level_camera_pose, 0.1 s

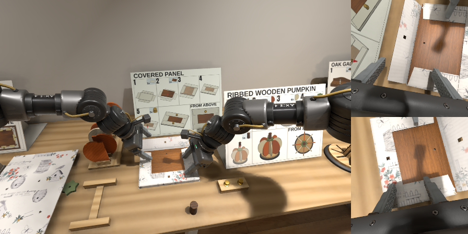R 43 529 383, -46 89 3, -12 -10 99, 59. L -113 514 460, 45 86 24, 12 21 -97, 100. Base. Camera 558, 0 62 79, 100 0 0
R511632346454589503488490599059 L472628365545586524512521403100 B500500500

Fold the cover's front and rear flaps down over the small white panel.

R511635346454589504488490599059 L472631364546588513512509401100
